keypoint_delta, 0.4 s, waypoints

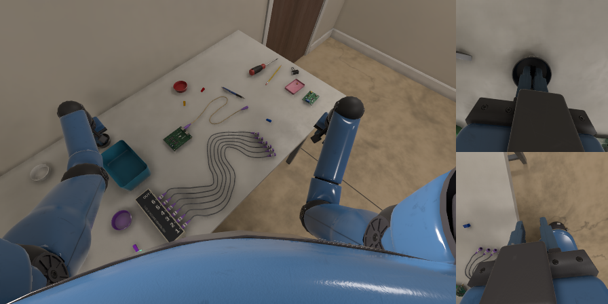R 363 704 440, 7 98 19, 75 8 -66, 30. L -542 783 473, -11 99 11, 73 0 69, 9. Base. Head -6 62. Camera 802, 0 88 47, 100 0 0

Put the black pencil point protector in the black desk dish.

R488502512495502496500500502 L499499501513501509491501489 B500500500 E501500
